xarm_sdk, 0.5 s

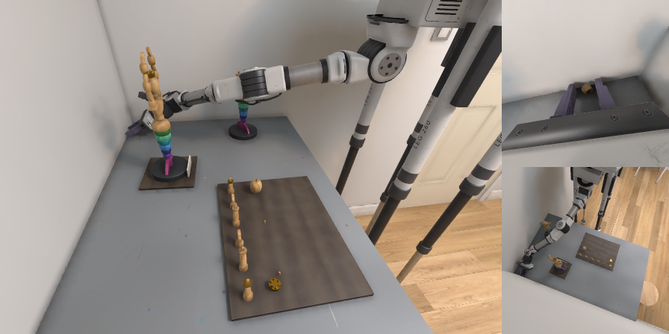R 1066 -199 15, 86 6 -50, 8 -100 0, 36. Base. Camera 679 697 495, -9 -79 -60, -100 9 3
arm.set_servo_cartesian([1065.7, -198.6, 14.7, 179.9, -59.8, 4.4])
arm.set_gripper_position(277)
base.move(0.0, 0.0, 0.0)

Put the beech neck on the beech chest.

arm.set_servo_cartesian([1065.5, -198.8, 12.7, 179.8, -59.8, 4.5])
arm.set_gripper_position(99)
base.move(0.0, 0.1, 0.0)
